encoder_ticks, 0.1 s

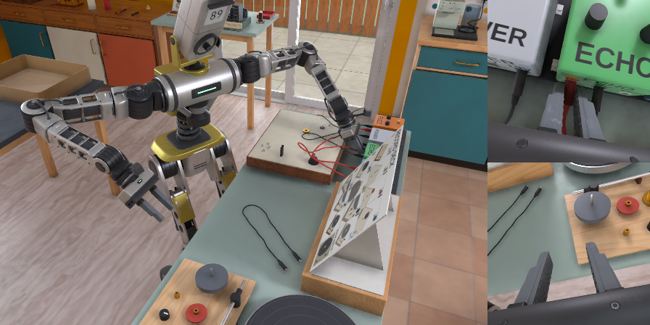R joints 70 105 -81 129 -85 29 -10, 399 -332 180, 67 39 -64, 50 -86 0, 41. L joints 98 95 -122 110 -132 50 66, 398 518 49, 46 28 -84, 52 -85 0, 13. Torso joints 393. Base. Camera 1224 -653 948, -66 48 -58, 59 81 -1
2842,3239,1131,3520,1083,2378,1936,41,3169,3126,655,3300,550,2614,2800,13,393,0,0,2048

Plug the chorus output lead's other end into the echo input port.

2842,3236,1132,3520,1079,2380,1941,41,3167,3121,653,3291,543,2605,2807,0,393,0,0,2048
